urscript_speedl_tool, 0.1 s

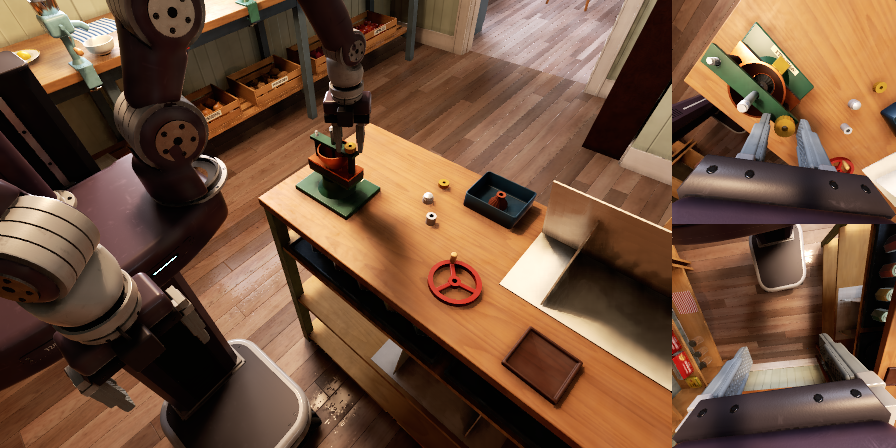R -241 428 171, 0 100 0, 66 0 75, 94. L -5 517 701, 0 100 0, 99 0 -15, 38. Base. Camera 693, -5 75 66, 100 7 0

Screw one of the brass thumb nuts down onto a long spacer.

speedl(in_tool([0.000, 0.000, 0.000, 0.00, 0.00, 0.00]), a=5) # right
rq_move(0) # right
speedl(in_tool([0.000, 0.000, 0.000, -0.04, -0.02, -2.25]), a=5) # left
rq_move(152) # left
set_base([0.000, 0.000, 0.00])
